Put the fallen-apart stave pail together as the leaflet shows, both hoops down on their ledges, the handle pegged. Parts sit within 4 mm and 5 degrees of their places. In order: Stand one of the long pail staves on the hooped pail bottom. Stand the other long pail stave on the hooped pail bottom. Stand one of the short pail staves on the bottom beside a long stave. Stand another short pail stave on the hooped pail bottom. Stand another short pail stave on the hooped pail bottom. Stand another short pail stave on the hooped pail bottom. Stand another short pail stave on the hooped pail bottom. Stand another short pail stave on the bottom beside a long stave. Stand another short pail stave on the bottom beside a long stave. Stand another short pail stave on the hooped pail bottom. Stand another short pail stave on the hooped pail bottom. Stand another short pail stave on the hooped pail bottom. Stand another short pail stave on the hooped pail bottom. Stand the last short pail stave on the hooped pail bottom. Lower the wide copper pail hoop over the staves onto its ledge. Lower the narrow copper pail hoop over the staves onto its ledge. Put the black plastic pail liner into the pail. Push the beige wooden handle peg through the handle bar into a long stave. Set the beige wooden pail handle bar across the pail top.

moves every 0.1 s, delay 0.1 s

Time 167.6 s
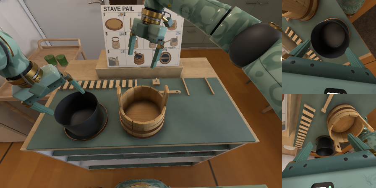C552 R499571347476594476572501431110e562536310 L436586309519597511422522441109e367542260

hold
hold
R500496499e501491499 L500496499
R500488498e501476496 L500488499e501497499
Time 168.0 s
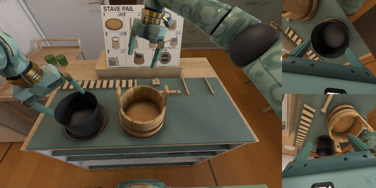C552 R499571347476594476572501431110e562536310 L436586309519597511422522441109e368542260

R500479498e499466493 L500480499e502493498
R500476499e497465492 L501478498e503488498
R500480500e495472493 L501480499e503487498
R501488501e497483495 L500487501
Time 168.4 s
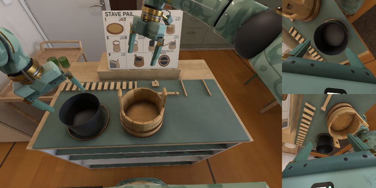C552 R499570350476594476572501431110e562531311 L436586312519597511422522441109e368546263

R501497501 L500496501
hold
hold
hold
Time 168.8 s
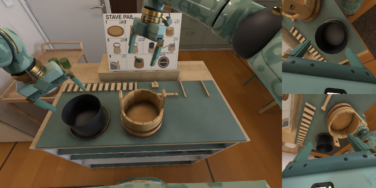C552 R499571351476594476572501431110e560530311 L436587313519598511422522441109e369546263

hold
R500490499 L499496500
R500484498500499500500 L498493502
R497487488503495501500 L497492503
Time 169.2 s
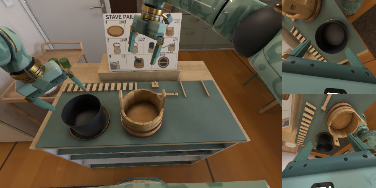C552 R499570351476594476572501431110e560529311 L436586313519597511422522441109e369546263

R493495476507491503500 L496495505
R488502461511484505500 L493503509499500500500
R481506451514477506500 L489510513
R472508448516474506500 L486515516498499499500
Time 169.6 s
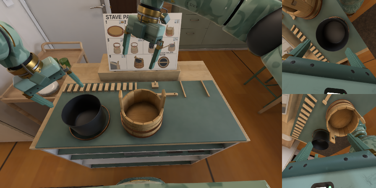C552 R495568339475595483583512446110e567528310 L433586317519598510422522441109e369546264

R464509450517473506500 L485518517496499498500
R460510452517473504500 L484521517493498498500
R459510454517474503500e473512503 L484523518492497498500
R459511457517475502500 L485525517491497497500
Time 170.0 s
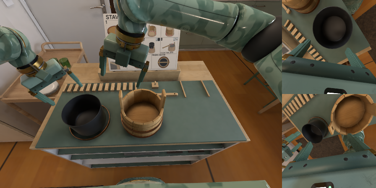C552 R480572318473596498595527486110e567533311 L427594324522598503424519437109e370549265

R461514461517475501500 L485527516491498497500
R466526468517475500500 L486528515491498498500
R472540475517475499500 L488529513490497498500
R479552484518475498500e477541495 L491531511490497498500
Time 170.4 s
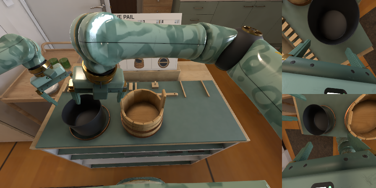C552 R466579305471595510594527523110e553538311 L421604330526596492427514433109e374554270

R484558491519475497500e482547492 L493532507491498498500
R487561495519475496500 L495533504491498498500
R489561497518477495500 L497531502491497499500
R492561498513484496500 L498528501493498499500
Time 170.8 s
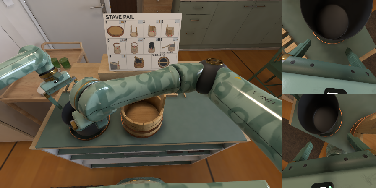C552 R457605299468591525576508564110e545556308 L418619334530592477430505429109e380560276

R494558498507492498500 L499522500496499500500
R496548498 L500518499497499500500
R499534499 L501515499497499500500
R502519500 L501509499
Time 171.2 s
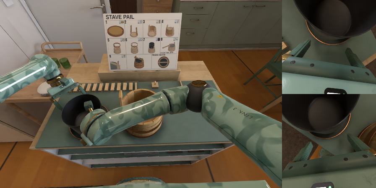C552 R454627298468590530568500573110e542570303 L417628334532590471431501427109e385565280

hold
hold
hold
hold
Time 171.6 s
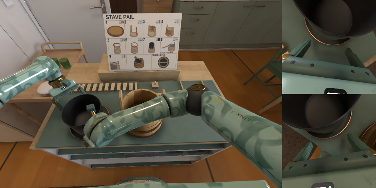C552 R455630299468590530569500573110e542573301 L418630334532590470431500427109e386566281

L500499500
R500500501 L499499500
L499499501
hold
hold
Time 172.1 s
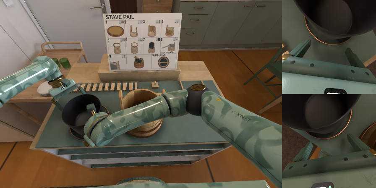C552 R455630299468590530569500573110e542573301 L417630334532590470431500427109e386566281

hold
R498508500 L502507499
R496517501499500500500 L504515498
R495519503 L506517497500500499500
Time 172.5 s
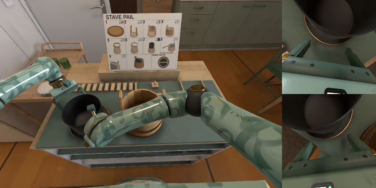C552 R454632299468590530569500573110e542573301 L418632334532590470431500427109e387566281

R496515504 L505514496
R496509503 L504509495
R496504503 L505504495
R495501504 L505501495
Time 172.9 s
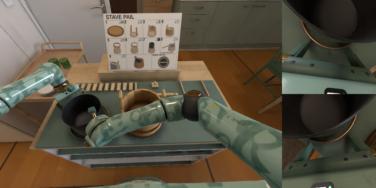C552 R452638301468590529569501573110e540577299 L420637333532590470431501427109e388569280

R495500505 L505501495
L506501495
hold
hold
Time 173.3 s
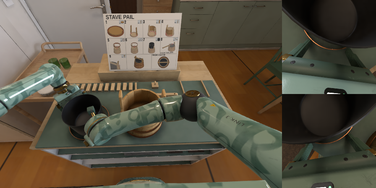C552 R451638301469591528569501573110e539577298 L420637332531591471432500427110e387569279

R496497505 L507498496
R496493505 L507494496
R496485505 L507487496
R496477505 L507481495
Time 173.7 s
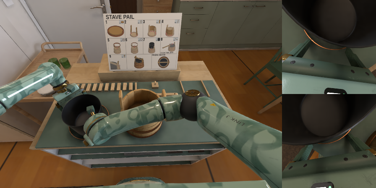C552 R451637301469591528569501573110e539576299 L420635332531591471432500427110e386569279

R496468505 L507471496
R496459505 L507463496
R496453505 L507456496
R496452505 L507454496
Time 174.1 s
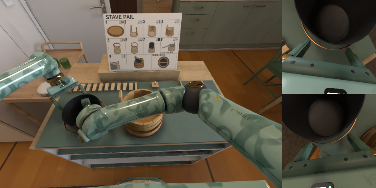C552 R451623301469591528569501572110e539570302 L420622332530591472432500427110e383563279

R496452505 L507455496
R497453505502499502500 L507456495
R499452507502495503500 L505455493498495496500
R502451510503490503500 L504453491497491496500
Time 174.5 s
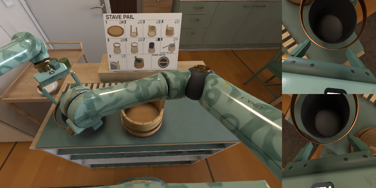C552 R452604301469591528568501573110e538559305 L420603332530591472432500427110e380554279

R509452513503486504500 L509454489497487495500
R518455515503484504500 L517456488497484495500
R530463516502483504500 L530465488498484495500
R540472516502483504500 L541473489498483495500
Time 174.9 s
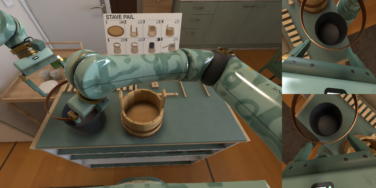C552 R459586305462590523551500586110e547549310 L421585329538590477449500414110e376546274

R545482516501483505500 L549482489498484494500
R547489516501483505500 L552487489498483494500
R547493515501483504500e556520488 L554492489499483494500
R547495514500483504500 L555494489500484494500
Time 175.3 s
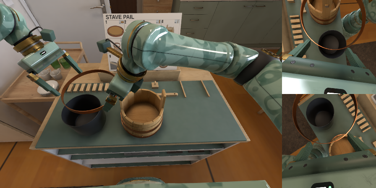C552 R479579312454588513528500596110e571550310 L438579325545588486472499404110e374543273

R546497514500483504500 L556495489500484494500
R545498513500484504500 L557496490500484494500
R544499511500486504500 L557497491500486494500
R542501508499489504500 L556498494500489494500e517501521
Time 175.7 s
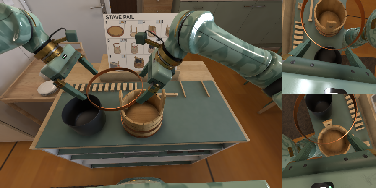C552 R501578319449586503505500600110e593556302 L458578321550587498495500400110e376544276

R540503504499494504500 L555500498500494495500
R536506501499498504500 L551504500500498495500
R523511499 L537510501501500495500
R508515497499500503500e509516487 L522514500501500495500
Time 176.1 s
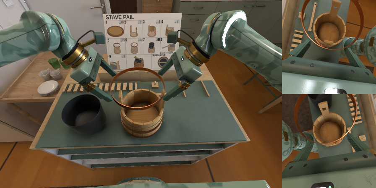C552 R520580322446584499497500600110e608558292 L476579321553585501503500400110e384544285

R497511497499500503500 L511510499
L508503499
R494499497
hold
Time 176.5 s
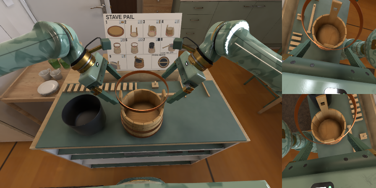C552 R522583322446584499498500600110e611561288 L479583321554584501503500400110e386548286

L507499499
hold
R493502497 L507502499
R493506496 L508505498
R493512496 L508511498
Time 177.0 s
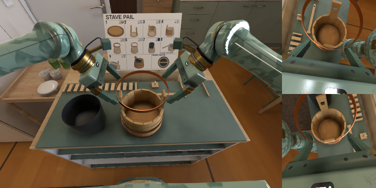C552 R522584322446584499498500600110e611561288 L479583321554584501503500400110e386548286

R492518496 L507517498
R492526496 L507526499
R492533496499499503500 L507533499
R493535496 L508535499
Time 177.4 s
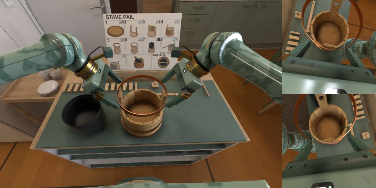C552 R522591322446584499498500600110e611566286 L479591321554584501503500400110e386552285

R493532496 L508532499
R492521496 L507521499
hold
hold
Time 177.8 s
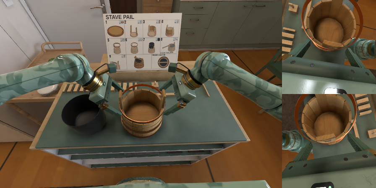C552 R522604321445584499498500600110e611572282 L479604321554584501503500400110e386559284

hold
R493502497 L507501499
R493505497 L507504500
R492508496 L507508499500500498500
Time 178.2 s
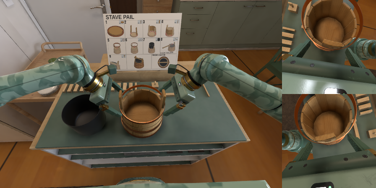C552 R522605322445584499498500600110e611573282 L479604321554584501503500400110e386559284

R492510496 L507510499
R492512496 L507512499
R493513497 L507512499
R493513497 L507513499
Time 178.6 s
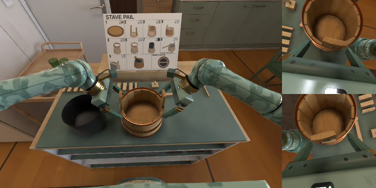C552 R522610321445584499498500600110e611575280 L479609321554584501502500400110e387562283

R493511497 L507512499
R492508497 L507509499
R493505497500499502500 L507505499
R493502497
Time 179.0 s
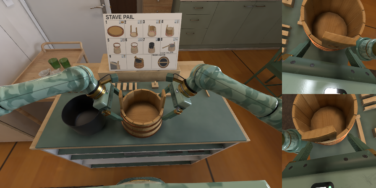C552 R522615322445584499498500600110e610577279 L479614321554584501503500400110e387564282

hold
hold
R497500497 L503500499
R501499497 L499499499
R506496498 L494495500
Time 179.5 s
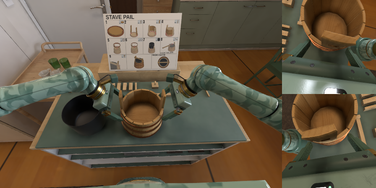C552 R522615321444583499498500600110e610577279 L479614320555583501502500400110e387565282

R510490499 L490490500
R510480499 L489480499
R512473499 L491472499500499501500
R524480500 L489471497498496505500
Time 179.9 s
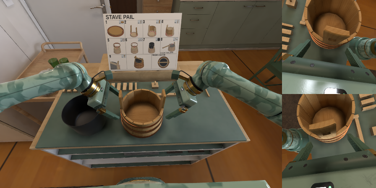C552 R526609321444583498497500600110e613575278 L475608320556583502503500400109e384562280

R538492501 L485476493495492510460
R537499501 L476483483493487516460
R527500501 L465489474492484520460
R513500500 L456494467493481523460
